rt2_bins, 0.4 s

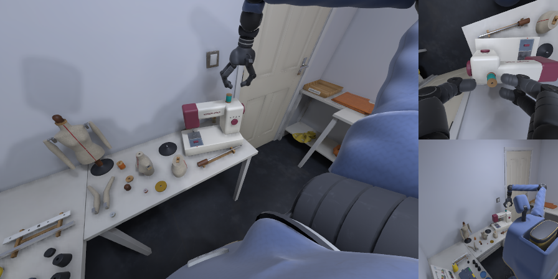R 680 -484 1131, 13 1 -99, 31 95 5, 44, tips 0 -34 158, 15 32 160, -15 32 160. Base. Camera 126 -45 1430, 64 -33 -70, -46 -89 0

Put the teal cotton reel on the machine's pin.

0 128 127 129 128 128 128 181 128 128 128 128 128 128 128 128 128 128 128 128
